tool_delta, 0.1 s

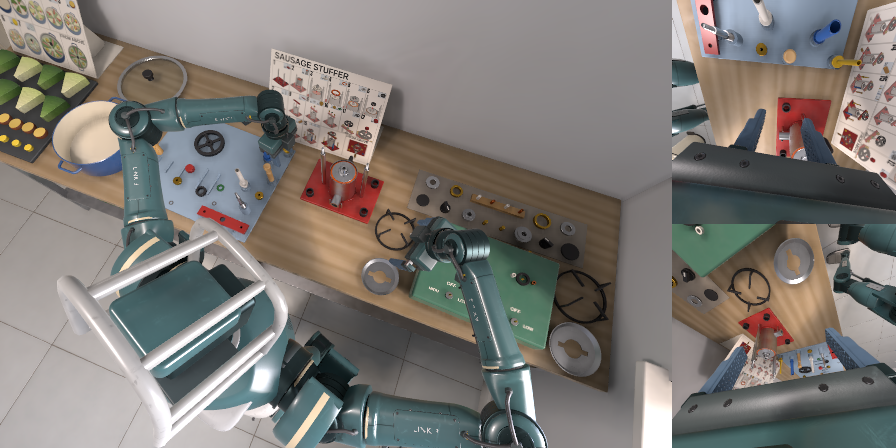R 189 755 241, -27 91 32, -61 10 -79, 110. L -143 838 536, 0 100 0, 52 0 85, 50. Base. Camera 1081, 2 93 36, 100 -2 0

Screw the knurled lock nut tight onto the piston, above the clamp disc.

R500500500500500500500 L544472517501500497500 B500500500
